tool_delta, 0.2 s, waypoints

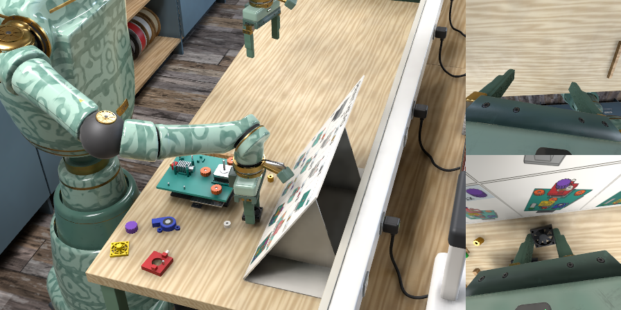R -21 1028 1117, 0 100 0, -24 0 -97, 39. L 26 904 1659, 1 100 0, -60 0 -80, 110. Base. Camera 1055, -4 61 79, 100 6 0

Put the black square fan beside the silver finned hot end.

R495501463500499500495 L500500500 B500500500
